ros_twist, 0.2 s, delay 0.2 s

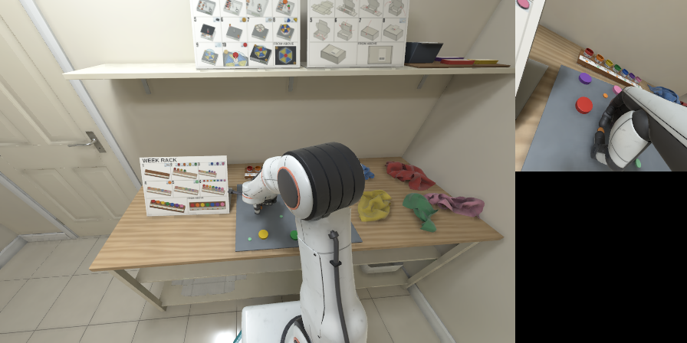R 614 81 9, 0 0 -100, 89 -45 0, 1, tips 24 49 155, 26 82 158, 9 62 105, -14 57 94, -31 56 84. Base. Camera 27 149 736, 77 -7 -63, -9 -100 0

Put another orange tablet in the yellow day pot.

twist: {linear: {x: 0.002, y: -0.002, z: 0.021}, angular: {x: 0.00, y: 0.00, z: 0.00}}
gripper: {position: 0.000}
thumb: {thumb_x: 0.002, thumb_y: 0.006, thumb_z: -0.002}
index: {index_x: 0.002, index_y: -0.005, index_z: -0.002}
middle: {middle_x: 0.000, middle_y: 0.000, middle_z: -0.017}
ring: {ring_x: 0.000, ring_y: 0.000, ring_z: -0.010}
little: {little_x: 0.002, little_y: 0.002, little_z: -0.010}
cmd_vel: {linear: {x: 0.000, y: 0.000}, angular: {z: 0.00}}
